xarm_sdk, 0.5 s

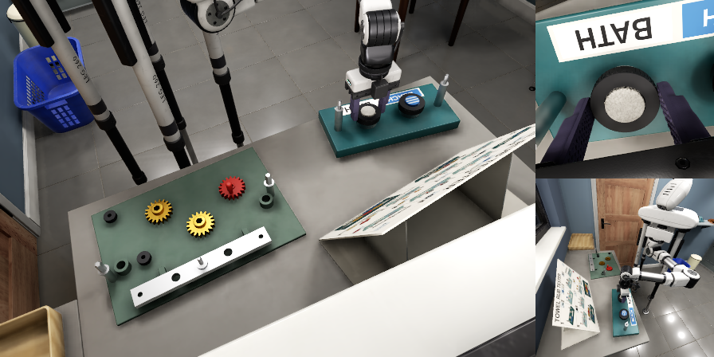R 657 -37 888, 0 0 -100, 77 64 0, 60. Camera 770 -746 1580, -31 51 -80, 91 39 -10
arm.set_servo_cartesian([657.0, -37.1, 888.1, -180.0, 0.2, 130.0])
arm.set_gripper_position(463)

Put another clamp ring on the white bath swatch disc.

arm.set_servo_cartesian([656.0, -37.6, 885.7, -180.1, -0.3, 140.1])
arm.set_gripper_position(579)
